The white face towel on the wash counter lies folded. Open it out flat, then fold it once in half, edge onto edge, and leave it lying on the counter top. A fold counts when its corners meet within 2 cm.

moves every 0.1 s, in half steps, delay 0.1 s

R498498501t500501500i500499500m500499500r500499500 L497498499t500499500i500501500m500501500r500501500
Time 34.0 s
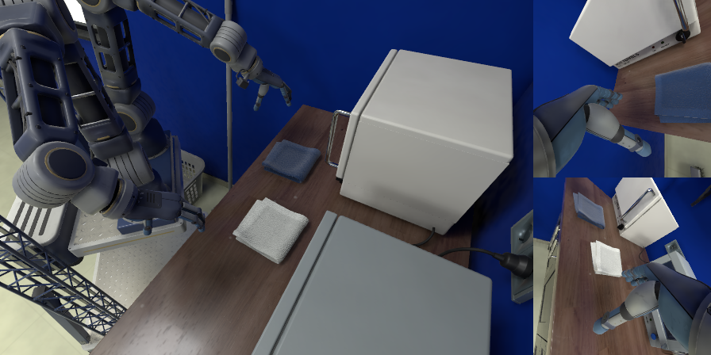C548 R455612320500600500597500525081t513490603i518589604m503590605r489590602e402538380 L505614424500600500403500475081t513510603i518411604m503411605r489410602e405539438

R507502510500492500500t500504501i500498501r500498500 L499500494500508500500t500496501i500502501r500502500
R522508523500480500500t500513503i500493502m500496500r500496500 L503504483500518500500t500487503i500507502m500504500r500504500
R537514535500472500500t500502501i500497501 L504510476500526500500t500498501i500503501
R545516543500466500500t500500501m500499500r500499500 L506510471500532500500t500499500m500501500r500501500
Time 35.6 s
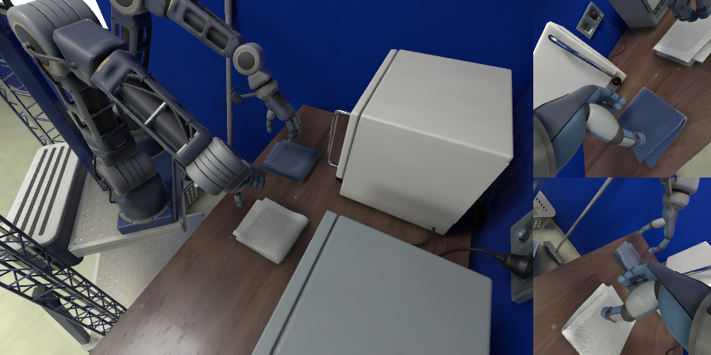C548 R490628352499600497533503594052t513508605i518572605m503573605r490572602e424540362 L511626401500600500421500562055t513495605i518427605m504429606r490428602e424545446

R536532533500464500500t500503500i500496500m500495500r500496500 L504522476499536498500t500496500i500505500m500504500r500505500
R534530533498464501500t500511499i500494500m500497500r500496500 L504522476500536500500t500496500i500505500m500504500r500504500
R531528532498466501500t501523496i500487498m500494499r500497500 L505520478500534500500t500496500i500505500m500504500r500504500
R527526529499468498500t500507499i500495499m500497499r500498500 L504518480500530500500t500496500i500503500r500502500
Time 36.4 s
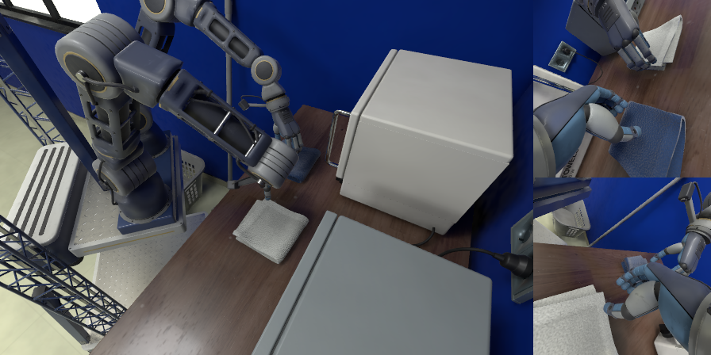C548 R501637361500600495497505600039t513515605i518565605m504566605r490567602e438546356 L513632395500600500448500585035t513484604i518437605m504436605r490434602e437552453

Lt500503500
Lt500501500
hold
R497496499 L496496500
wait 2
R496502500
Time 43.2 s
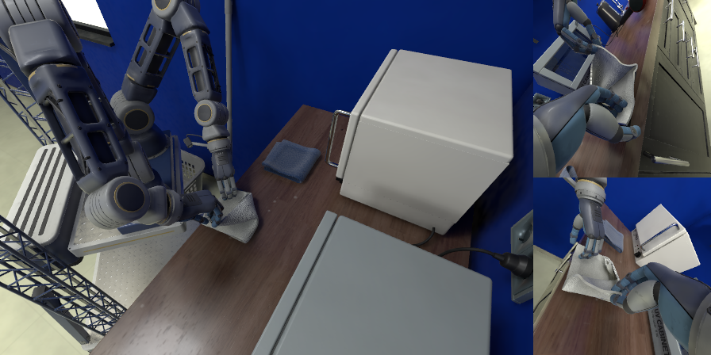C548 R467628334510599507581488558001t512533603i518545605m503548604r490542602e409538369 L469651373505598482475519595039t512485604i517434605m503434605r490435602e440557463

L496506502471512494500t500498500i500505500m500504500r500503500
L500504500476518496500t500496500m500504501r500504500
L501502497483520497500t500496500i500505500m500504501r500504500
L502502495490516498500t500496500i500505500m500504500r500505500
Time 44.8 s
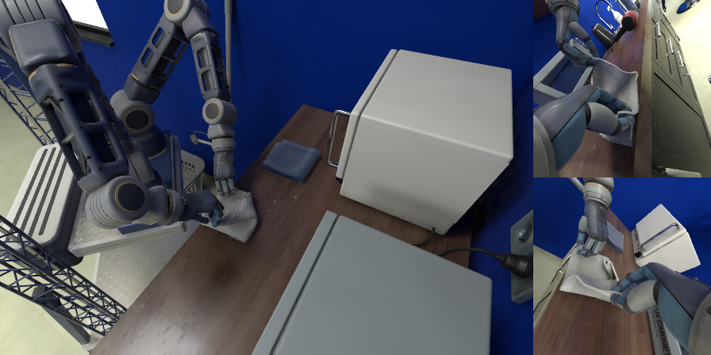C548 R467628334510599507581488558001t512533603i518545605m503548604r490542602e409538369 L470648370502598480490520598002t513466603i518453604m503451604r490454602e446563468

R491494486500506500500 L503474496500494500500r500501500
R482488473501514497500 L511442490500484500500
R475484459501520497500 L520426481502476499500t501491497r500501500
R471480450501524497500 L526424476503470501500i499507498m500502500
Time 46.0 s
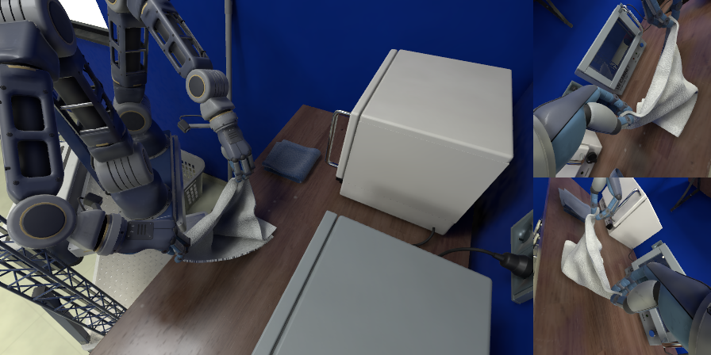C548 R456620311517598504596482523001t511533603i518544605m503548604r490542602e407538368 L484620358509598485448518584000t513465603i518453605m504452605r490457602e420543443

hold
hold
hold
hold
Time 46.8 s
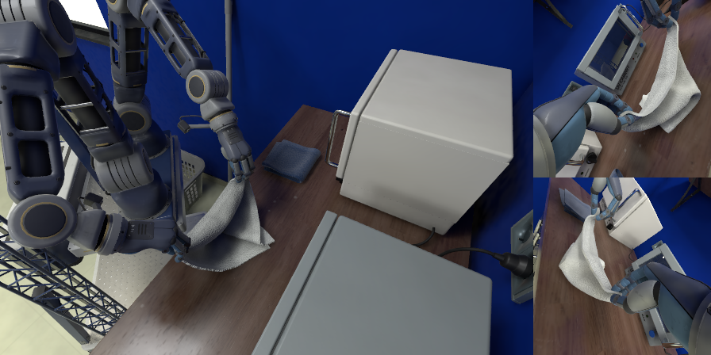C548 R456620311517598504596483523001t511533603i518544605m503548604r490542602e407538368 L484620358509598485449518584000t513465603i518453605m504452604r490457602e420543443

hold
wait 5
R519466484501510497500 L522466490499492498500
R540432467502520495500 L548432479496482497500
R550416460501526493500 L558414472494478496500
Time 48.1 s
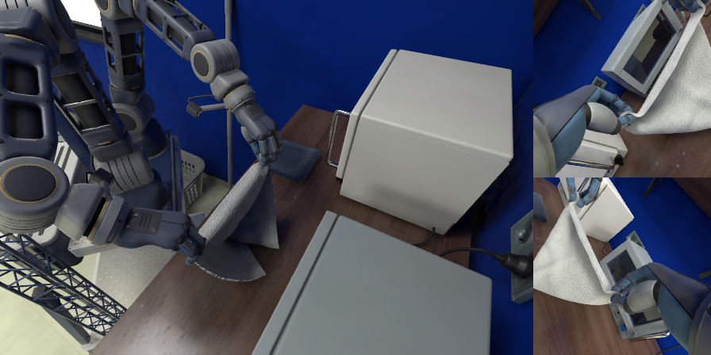C548 R471597300523597500597477500001t511533603i518544605m503548604r490542602e407537370 L501597351516597483434524571000t513465603i519453605m504452605r490457602e418543433

R567428454499524489500 L571430463494484492500
R573438453498522487500 L575438457491490491500
R577450452497520486500 L579448453490494489500
R581476452497516490500 L583476451494496492500
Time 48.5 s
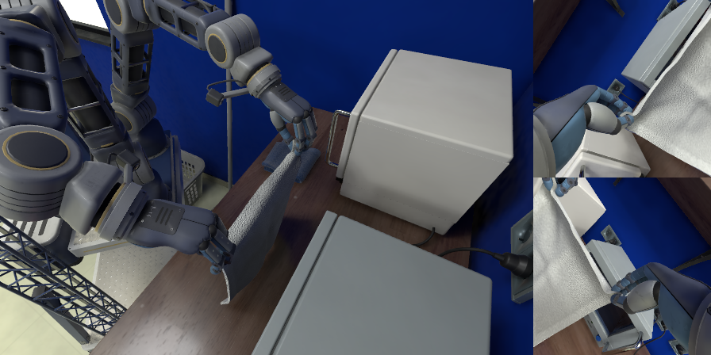C548 R487583290531595495594469484001t511533603i518544605m503548604r490542602e410538366 L517583342523595479429531563000t513465603i519453605m504452605r490457602e427547424

R577502453498514496500 L577502453
R550510469499508498500 L548510470
L515500490
L498494501
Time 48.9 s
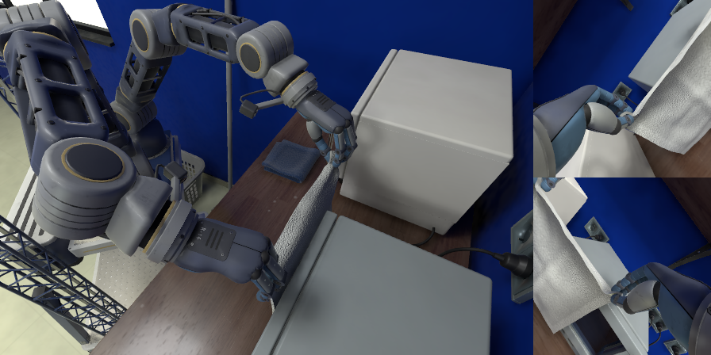C548 R500583282533594492591466477001t511533603i518544605m503548604r490542602e417540357 L531583334526594478429534561000t513465603i519453605m504452605r490457602e441559414

hold
hold
hold
L498496501
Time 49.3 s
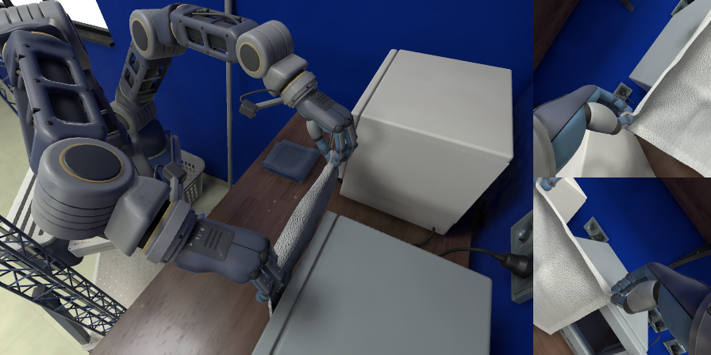C548 R500583282533594491591466477001t511533603i518544605m503548604r490542602e417540357 L531583334526594478429534561000t513465603i519453605m504452605r490457602e441559414

R496498500 L498494501
hold
hold
hold
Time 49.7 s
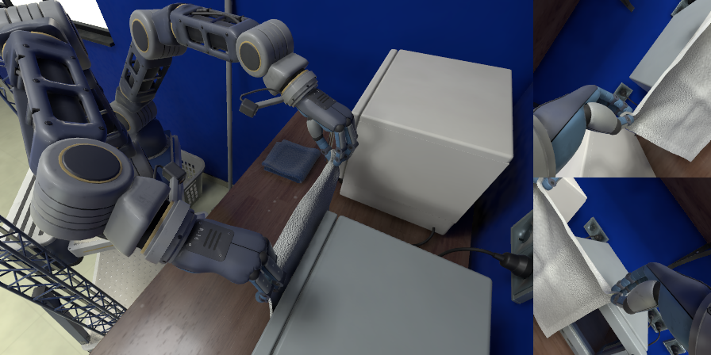C548 R500583282533594491591466477001t511533603i518544605m503548604r490542602e417540357 L531582334526594478429534561000t513465603i519453605m504452605r490457602e441559414

hold
hold
hold
hold
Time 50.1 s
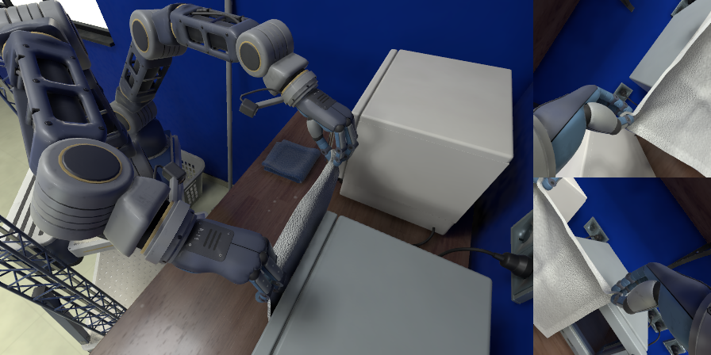C548 R500583282533594491591466477001t511533603i518544605m503548604r490542602e417540357 L531582334526594478429534561000t513465603i519453605m504452605r490457602e441559414

hold
hold
hold
hold
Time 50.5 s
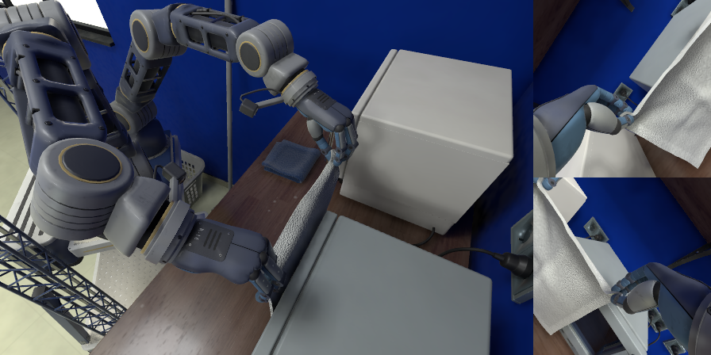C548 R500583282533594491591466477001t511533603i518544605m503548604r490542602e417540357 L531582334526594478429534561000t513465603i519453605m504452605r490457602e441559414

hold
hold
hold
hold
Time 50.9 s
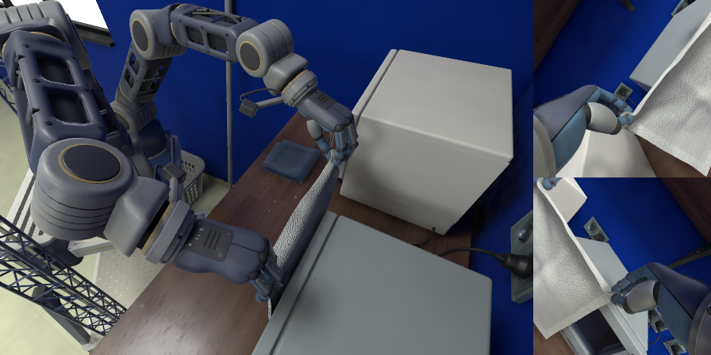C548 R500583282533594491591466477001t511533603i518544605m503548604r490542602e417540357 L531582334526594478429534561000t513465603i519453605m504452605r490457602e441559414

hold
hold
hold
hold
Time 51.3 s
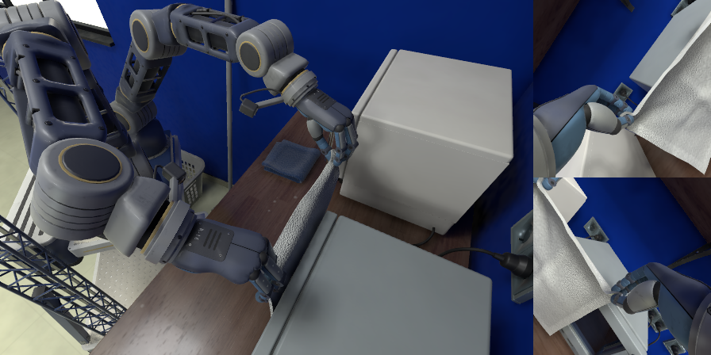C548 R500583282533594491591466477001t511533603i518544605m503548604r490542602e417540357 L531582334526594478429534561000t513465603i519453605m504452605r490457602e441559414

hold
hold
hold
hold
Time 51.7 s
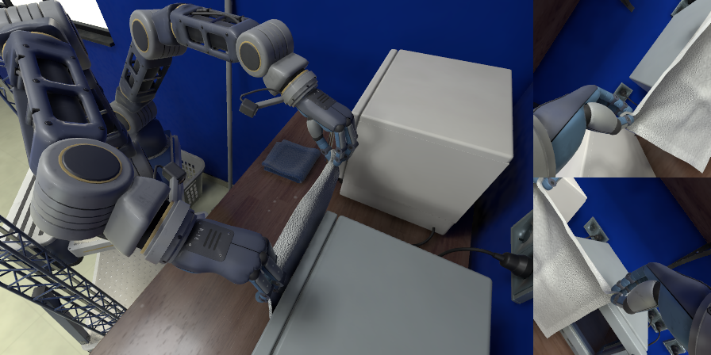C548 R500583282533594491591466477001t511533603i518544605m503548604r490542602e417540357 L531582334526594478429534561000t513465603i519453605m504452605r490457602e441559414

hold
hold
hold
hold
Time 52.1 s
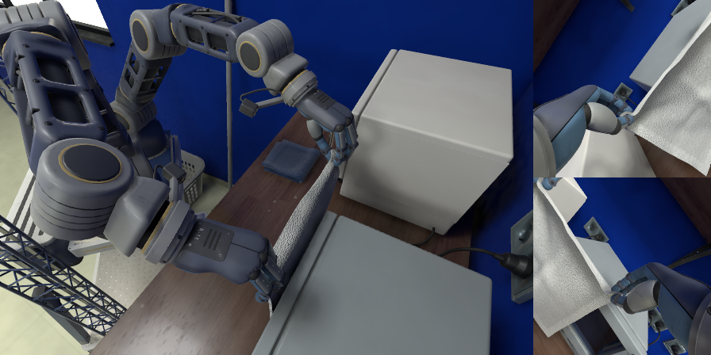C548 R500583282533594491591466477001t511533603i518544605m503548604r490542602e417540357 L531582334526594478429534561000t513465603i519453605m504452605r490457602e441559414

hold
hold
hold
hold
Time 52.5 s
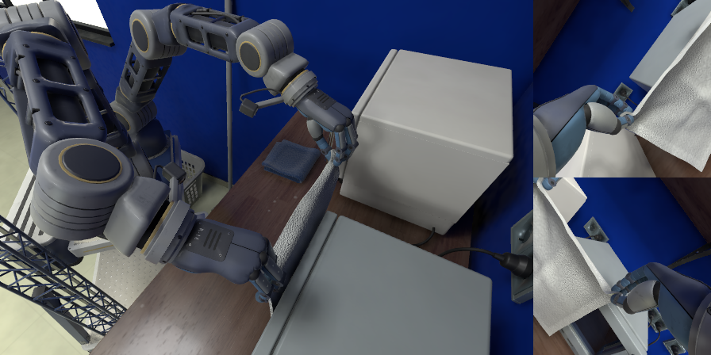C548 R500583282533594491591466477001t511533603i518544605m503548604r490542602e417540357 L531582334526594478429534561000t513465603i519453605m504452605r490457602e441559414

hold
hold
hold
hold
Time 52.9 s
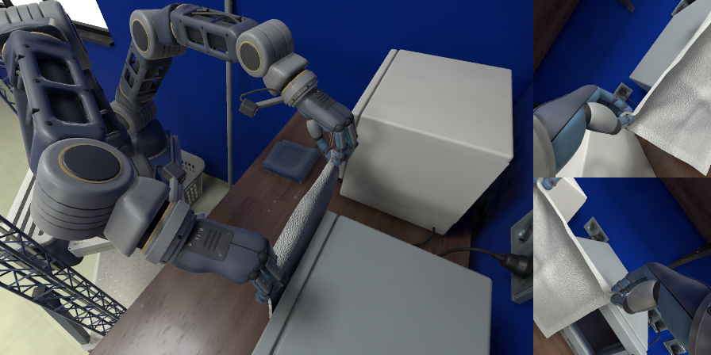C548 R500583282533594491591466477001t511533603i518544605m503548604r490542602e417540357 L531582334526594478429534561000t513465603i519453605m504452605r490457602e441559414

R474526515501498502500 L475526517
R448554530502496504500 L450554531503504501500
R432562538500492504500 L432564540504506505500
R427562542501486506500 L429564541505508506500
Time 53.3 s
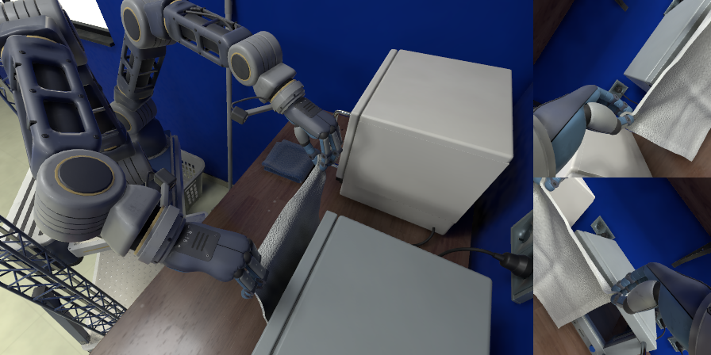C548 R493590286532595493592468478001t511533603i518544605m503548604r490542602e415539360 L524590338525594479430533563000t513465603i519453605m504452605r490457602e436554418

R425564543501484506500 L427564542505508506500
R427566542501484506500 L429568541504508505500
R430570539502484508500 L432570540504508505500
R432572538502484508500 L434572539504508505500
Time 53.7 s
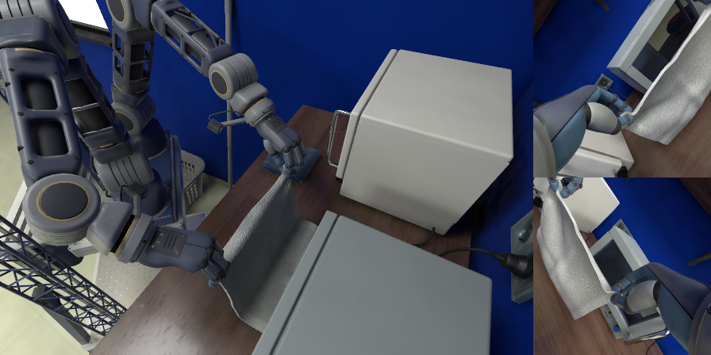C548 R476607296527596497596473490001t511533603i518544605m503548604r490542602e410538366 L508607347520596480432528568000t513465603i519453605m504452605r490457602e426546429

R434576539501484506500 L436576538504510505500
R433576537501486506500 L436576538504510505500
R435576536501486506500 L438576537504510505500
R437578535501486506500 L437576535506510504500
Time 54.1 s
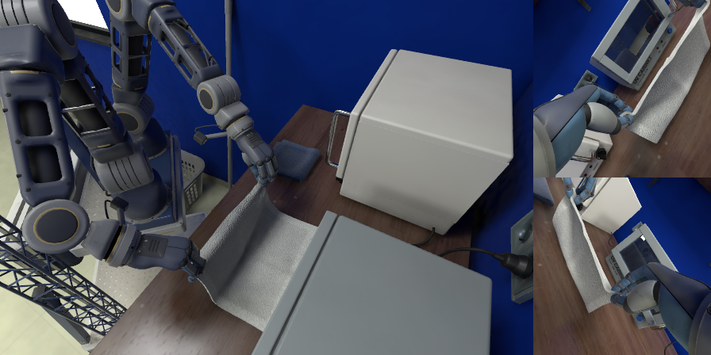C548 R462623304523597500597477501001t511533603i518544605m503548604r490542602e409538364 L494623355516597482437524574000t513465603i519453605m504452605r490457602e424545436

R437578535501486506500 L439580534506510504500
R439578534498486505500 L439578534504512505500
R442574532499486503500e499508461 L445574533502510504500
R450566529501488502500 L450566529501508502500
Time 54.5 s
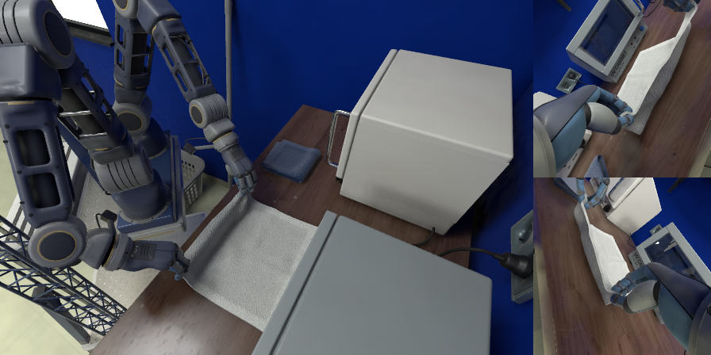C548 R450640311520598502597480511001t511533603i518544605m503548604r490542602e409539357 L482640363512598484442520579000t513465603i519453605m504452605r490457602e427546441

R458554523501490502500 L458554523503506501500
R469542519499492503500 L469542518
R480522510t502505499i499498499m501500500r499504500 L483524511500502500500t500496499i499503499m500499500r500496500
R493506503500498500500t502495500i500507500m500506500r500508500 Lt500506501i499495500m499494501r500489501
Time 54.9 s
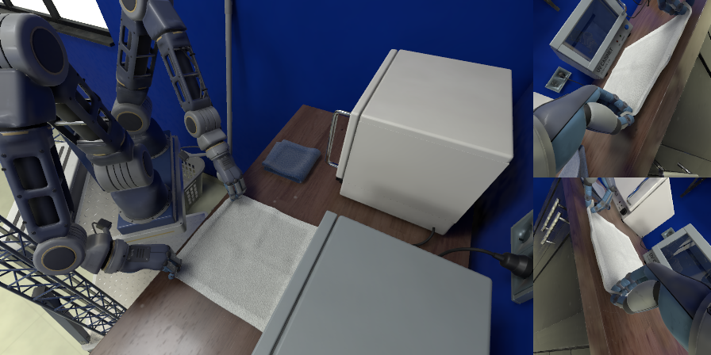C548 R443649315519598503597481516001t511533603i518544605m503548604r490542602e409541351 L476649366511598485444519581000t513465603i519453605m504452605r490457602e429547441

Rt502489502i500513501m500510501r500517501 Lt500513501i499489500m500490500r500486500
Rt501487501i500513500m500509500r500513500 L497498499t500514501i499489500m500491500
Rt500491501i500508500 Lr500493500
Rt500496500m500502500 Lt500504500r500497500
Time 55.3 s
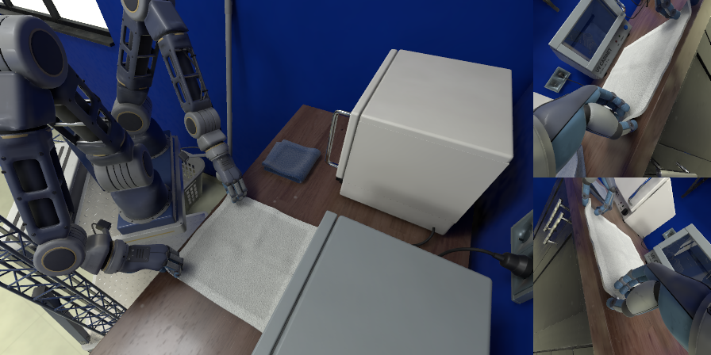C548 R443650315519598503597481516022t513523604i518557605m503557605r489557603e409541350 L475650367511598484444519581022t513477604i517443605m504443605r490444602e430548441

hold
R497496499t500497500i500503500m500503500r500503500 L498494501t500503500i500497500m500497500r500497500
R497482499m500503500 L498482501r500497500
R498468501t500495500i500505500m500505500r500505500 L498468501500502500500t500505500i500496500m500496500r500495500
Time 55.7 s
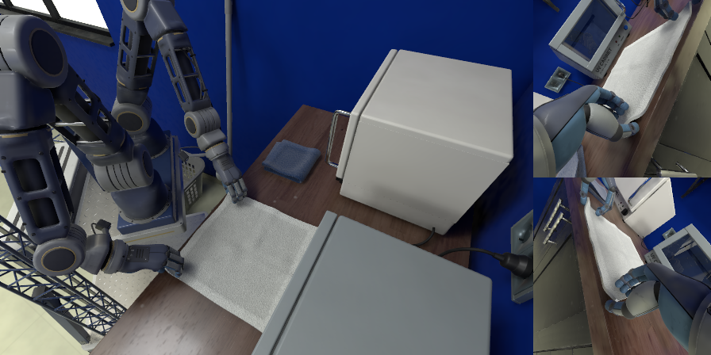C548 R443649315519598503597481517028t513519604i518560605m503560605r489560602e409541350 L475649367511598484444519581028t513480604i517440605m504440605r490440602e430547441

R498468501i500503500 L497468499500508500500
R500476500500498500500t500496500i500503500m500503500r500504500 L497476499500514500500t500504500i500497500m500497500r500496500
R502482499502496499500i500502500m500502500 L497482499499524498500
R504486498501494497500t500497500i500503500m500502500r500503500 L497486499497530499500t500503500i500497500m500497500r500497500
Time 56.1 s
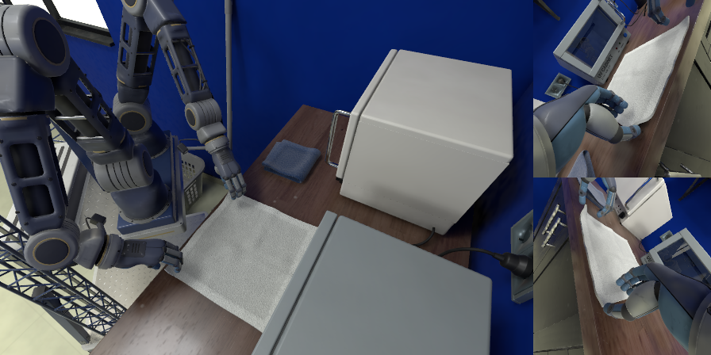C548 R444643315519598504596481518037t512515604i518564605m503564605r489565602e408540356 L475643366510598483453519586037t513485604i517436605m504436605r490435602e430548450

R504492498501494497500i500502500 L500490500497532499500
R502494499 L500492500497528499500r500499500
R500494500499498498500 L500494500498518501500
R500496500 L497496499500508500500
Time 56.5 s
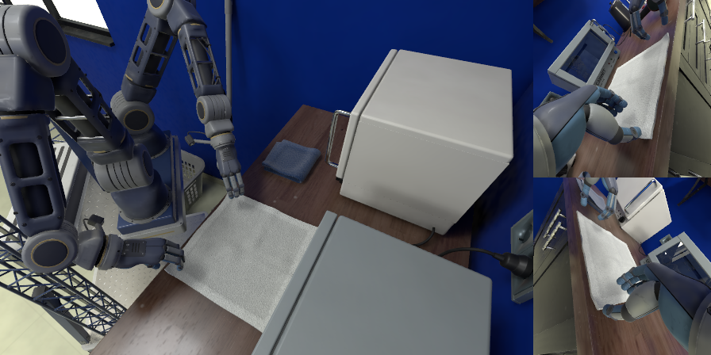C548 R444642315520598505596480520041t512513604i518566605m503566605r489566602e408540356 L475642366507598480470521593041t512487604i517434605m504434605r489434602e438555461

hold
L497498499500502500500
hold
L498498501
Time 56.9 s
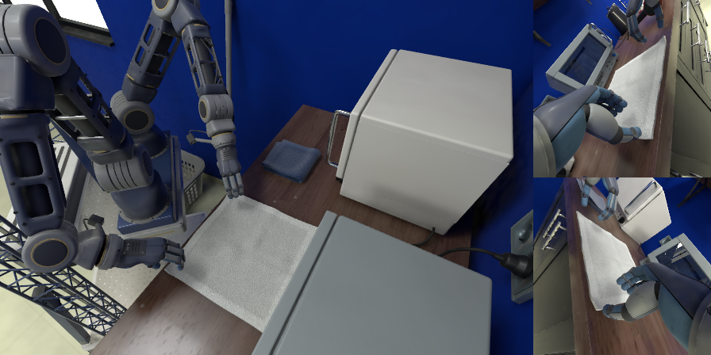C548 R445642315520598504596479521041t512513604i518566605m503566605r489567602e408540356 L475641366506598480472521594041t512487604i517434605m504434605r489434602e440557463

R496502500501498502500t500499500i500501500m500502500r500501500 L496502502502500499500t500502500i500499500m500499500r500499500
R494516505497492512500 L491518504512508503500
R492534511493484523500t500498500i500502500m500502500r500502500 L486534507523516507500i500498500m500498500r500498500
R494540514493482526500 L484540508528518507500
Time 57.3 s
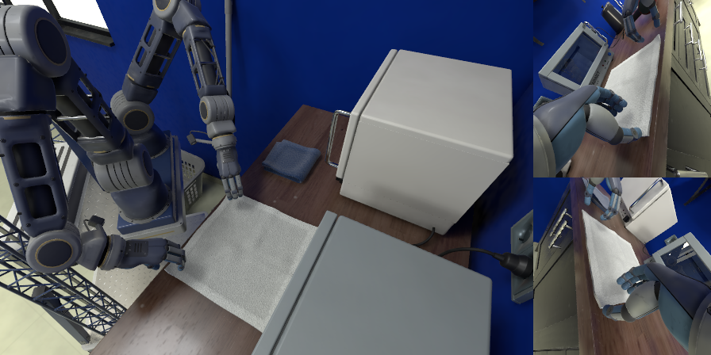C548 R444645316512599503595488527043t512512604i518567605m503567605r489567602e409540355 L474645367503599488478512597043t512489604i517433605m504433605r489433602e442558461

R491536513493486523500r500501500 L482534509522516505500t500499500i501500500m500501500r500501500
R485522514498494510500 L482522509507510501500i500501500m500501500r500501500
R480508514502502495500t500501500r500497500 L484510508490502498500r500503500
R480502510506498484500t501506500i500497500m500499500r500494500 L486506507479504497500t500495500i500503500r500505500
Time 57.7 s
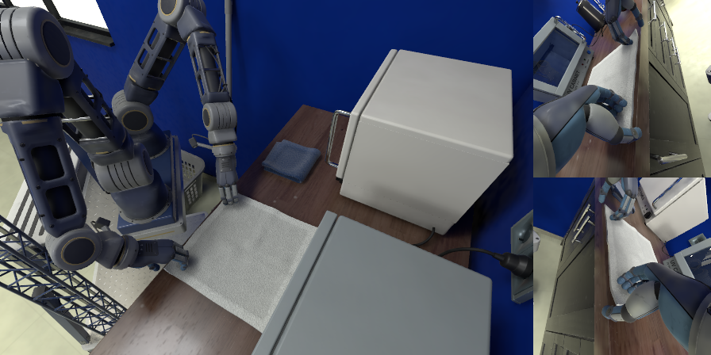C548 R441651318503600501594497533045t512511604i518568605m503568605r489568602e411540354 L471651369501600496485504599043t512488604i518433605m504433605r489433602e445559459

R485504505507488479500t500504500i500495500m500496500r500496500 L488506508471512496500t500497500i500504500m500504500r500503500
R490506503509484473500t500504500i500497500m500499500r500496500 L492506506470514497500t500496500i500502500m500501500r500504500
R490506503512484470500i500496500m500496500r500499500 L494506505470514497500i500504500m500504500r500501500
R490506503513486472500t500503500i500499500m500499500r500497500 L494506505470514499500t500497500i500501500m500501500r500503500
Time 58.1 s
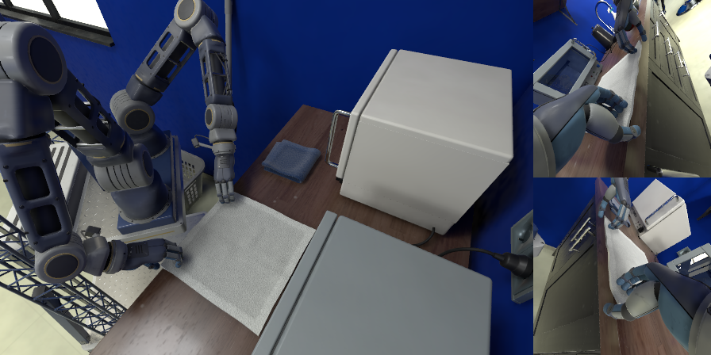C548 R439652320522597510588476540037t513516604i518564605m503565605r489563602e410544343 L469652370502596473494527596036t513484604i517436605m503435605r490438602e452574476

R492506502514488473500t501507499i500496500m500498500r500497500 L493504503473512500500t501493499i500504500m500502500r500503500
R496502502508492485500t500501500i500499500m500500501r500496500 L494500501490506498500t500500501i500501500m500500501r500504500
R499498503500498500500t500504500i500497500m500498500 L496494495509502500500t500496500i500503500m500502500
R503492505492500515500t500502500i500496500m500496500r500498500 L498492492524500499500t500498500i500504500m500504500r500502500
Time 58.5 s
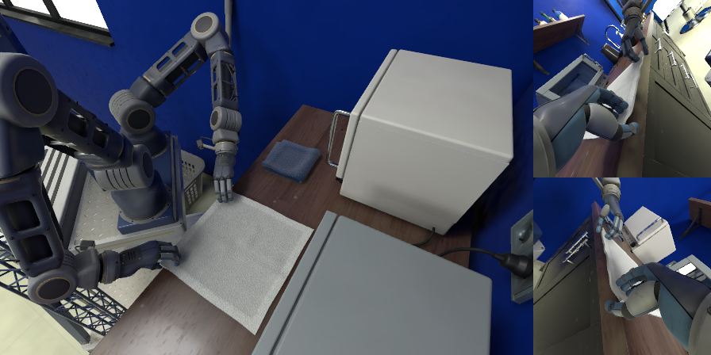C548 R439652321531594516583465544031t513519604i518562605m503564605r489559602e409547336 L468652370500594466499534594031t513481605i517438605m503437605r490441602e455583482

R504492505487498524500t500503500i500495500m500495500r500496500 L500492491531500500500t500495500i500504500m500505500r500503500
R507492505484498530500t500503500i500495500m500495500r500497500 L497492490533502499500i500504500m500505500r500503500
R507492505484500530500i500495500m500495500r500495500 L497492490531500500500t500497500i500505500m500505500r500505500
R506492504487500524500t500503500i500495500m500495500 L498494492525498501500t500497500m500505500
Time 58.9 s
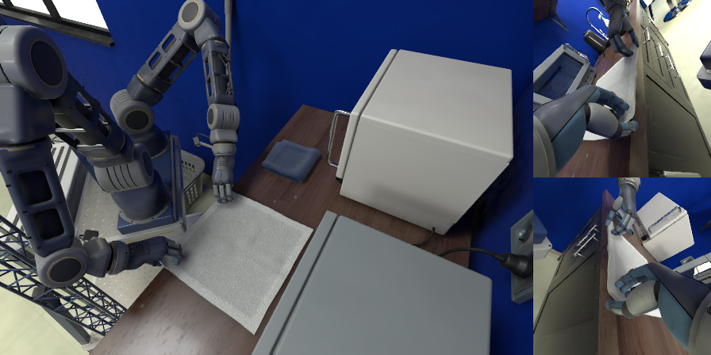C548 R440651321514599508587484547023t513522604i518557605m503558605r489556602e411543345 L468651369500599485500515599022t513477605i517442605m503442605r490444602e452572472

R506496504491500518500t500503500i500495500m500495500r500495500 L498496492518498500500t500496500i500505500m500505500r500505500
R504498505495502512500i500495500m500495500 L498498492511498499500i500505500m500505500
R504498503t499503500i500496500m500495500 L497498495t499497500i500505500m500505500
R501498502t499503500 L496498497502500499500t500496499i500502500m500501500r500503500
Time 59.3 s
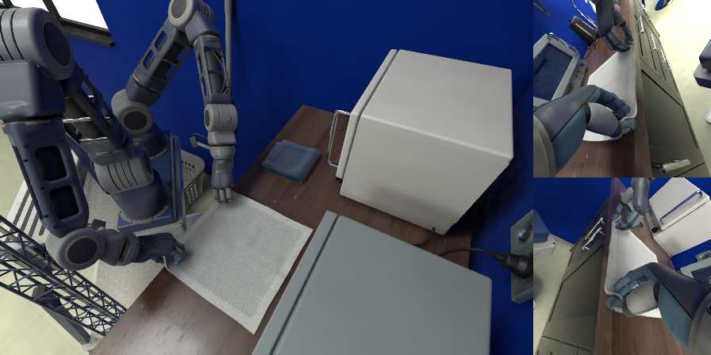C548 R441651322503600502588497547014t513525604i518552605m503552605r489551602e411540354 L468650367500600497498503600013t513473605i517448605m503448605r490449602e449564462

Rt499500500m500499500r500497500 Lt501490497i500505498m500502499r500504500
Rt501505499i500496499m500499500r500494500 Lt501486495i500508497m500504498r500504500
Rt501511497i499493498m500497499
Rt502513495i499492497m500496498
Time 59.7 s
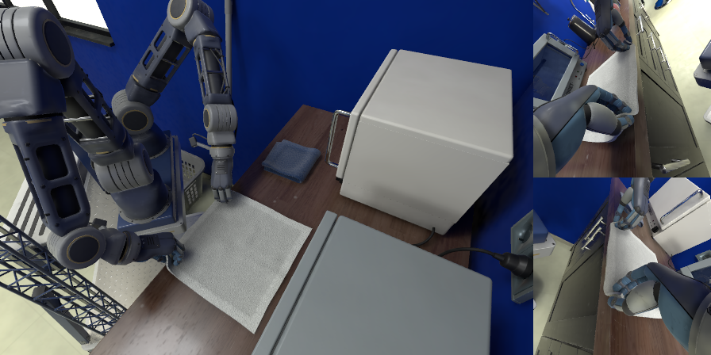C548 R441650322503600502588497546005t513531603i518547605m503549605r489546603e411540354 L468650367500600497498503600001t513465602i518452604m503451604r490454602e449564461

R499496498500502500500t501510497i500493498r500498500 L499496498500498500500i500505499
R506478495500510500500m500497499 L506476495500490500500
R514456489500518500500 L516456492500482500500
R521446483499524498500t500509497i499494498m500497500r500499500 L525446488497476499500t501492497m500502500r500501500
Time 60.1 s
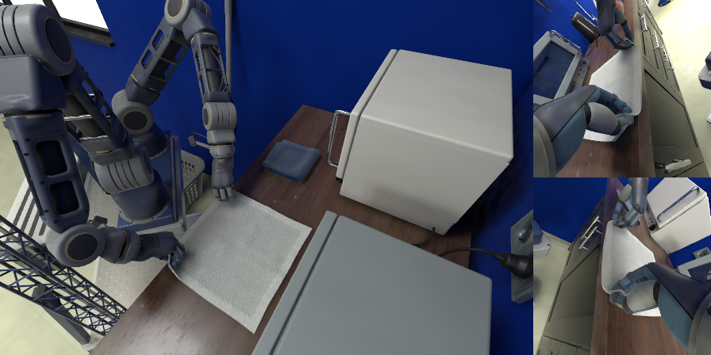C548 R443648321503600502591497542001t514533603i518546605m503548604r489544603e410540356 L469647366500600497494503600000t513465602i518452605m503452604r490454602e448562461

R526448481500528496500i499493498m500496499r500498500 L530448483495472498500i499506498
R531452476503530492500t501510497 L533452482492470497500
R530458474504530489500 L534456483489470496500t501492497
R529464477503528488500t501511496m501496499 L532462484489472496500m500502499
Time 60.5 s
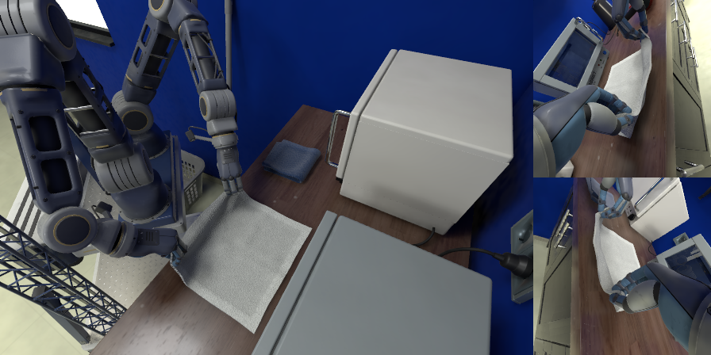C548 R450636316508600502598492520000t513533603i518546605m503547605r489542603e408538366 L478636362503600492471509595000t512465602i517452605m503452604r490455602e438554455

R524470481501524488500i499492497r500499500 L527470487489476496500
R514480489501516493500 L518480491494484496500r500501500
R505490493500508496500 L507490497
R501496497t501511496
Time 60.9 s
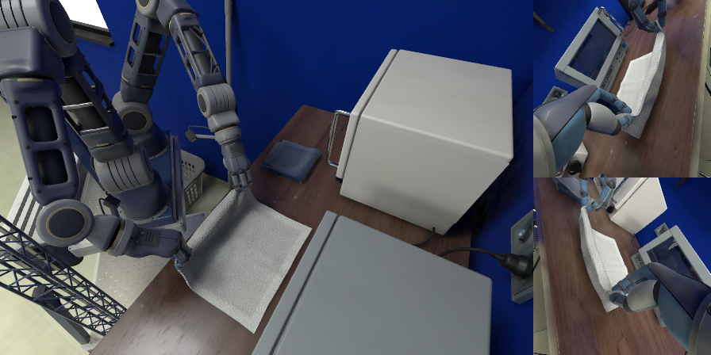C548 R454632313513599502599487508000t513533603i517545605m504546605r489541603e407538368 L482632360506599488460514590000t512465602i517452605m503452604r490455602e434551452

Rr500499500 L497498499500500500500
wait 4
L497500499
hold
L497500499
